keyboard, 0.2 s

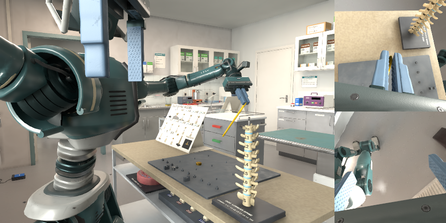R -54 -22 275, 0 100 0, -16 0 -99, 110. L 318 56 953, 16 74 -66, -97 0 -23, 7. Base. Camera 1233, 0 10 100, 100 1 0

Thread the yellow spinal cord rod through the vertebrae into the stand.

L> a10 r36 s26 k6 e3 l1 x2
